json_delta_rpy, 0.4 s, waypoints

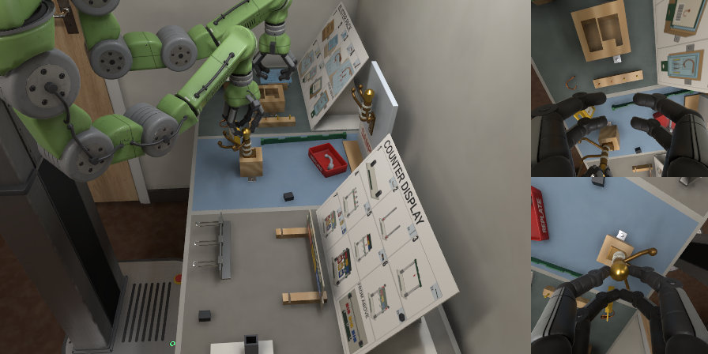R 407 167 149, 0 1 -100, -89 -47 0, 21, tips 18 -18 146, 18 19 146, -18 6 142, -18 -6 142. L 507 377 181, 0 0 -100, 98 -21 0, 32, tips 18 24 130, 18 -24 130, -18 -24 131, -18 24 130. Base. Camera 423 -817 887, 3 72 -69, 100 -5 0

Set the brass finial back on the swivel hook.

{"right": {"position": {"x": 16.3, "y": 0.0, "z": -0.8}, "rotation": {"roll": 0.1, "pitch": -0.1, "yaw": -55.8}, "grip": 0.05, "thumb": {"thumb_x": 0.2, "thumb_y": 17.6, "thumb_z": -7.1}, "index": {"index_x": 0.0, "index_y": -24.0, "index_z": -10.6}, "middle": {"middle_x": 0.0, "middle_y": -9.1, "middle_z": -5.4}, "ring": {"ring_x": 0.0, "ring_y": 9.1, "ring_z": -5.5}}, "left": {"position": {"x": -0.1, "y": -0.1, "z": 0.0}, "rotation": {"roll": -0.4, "pitch": 0.1, "yaw": -0.2}, "thumb": {"thumb_x": 0.0, "thumb_y": 0.4, "thumb_z": -0.2}, "index": {"index_x": 0.0, "index_y": 0.7, "index_z": -0.4}, "middle": {"middle_x": 0.0, "middle_y": 0.9, "middle_z": -0.4}, "ring": {"ring_x": 0.0, "ring_y": -0.2, "ring_z": 0.1}}, "base": {"forward": -0.3, "left": -0.1, "turn_left": 0.0}}
